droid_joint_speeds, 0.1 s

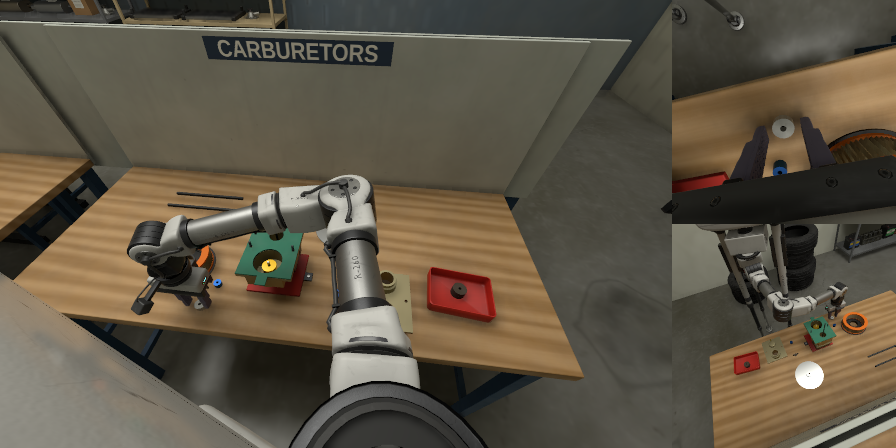R joints -22 88 -101 103 -94 80 -73, 383 476 24, 0 1 -100, -32 95 1, 39. Torso joints 649. Base. Head 26 47. Camera 242 35 640, 61 30 -73, 44 -90 0

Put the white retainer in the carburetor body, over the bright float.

[0.00, -0.02, -0.03, -0.03, -0.02, -0.02, -0.02, 0.65, 0.000, 0.000, 0.000, 0.00, 0.00, 0.00]
